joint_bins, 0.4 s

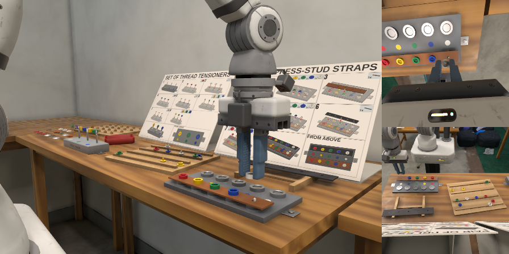R joints 14 14 125 0 41 -17, 454 -94 72, 0 0 -100, 6 -100 0, 18. Torso joints 400. Camera 65 -409 212, 63 77 -13, 77 -64 -2

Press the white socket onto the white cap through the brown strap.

131 129 129 128 126 125 0 128
